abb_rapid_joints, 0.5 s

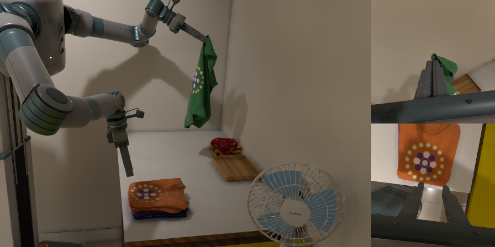R joints 53 51 -89 128 42 -79 67, 456 -222 961, 22 3 -97, 24 -97 2, 41. L joints 70 49 -51 127 34 -91 47, 705 276 1396, 88 3 -47, -7 -98 -20, 2. Torso joints 937. Base. Camera 671 -1387 1539, -2 95 -32, 100 4 5
T_ROB_R: MoveAbsJ [52.9,50.9,-88.7,128.0,41.9,-79.0,67.2], vmax, fine, tool0;
T_ROB_R: g_MoveTo 41.1;
T_ROB_L: MoveAbsJ [69.9,49.3,-51.2,126.9,34.3,-90.9,47.3], vmax, fine, tool0;
T_ROB_L: g_MoveTo 2.4;
Set_torso [936.7];
Set_base [0.0,0.0,0.0];

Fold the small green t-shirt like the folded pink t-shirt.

T_ROB_L: g_MoveTo 0.1;
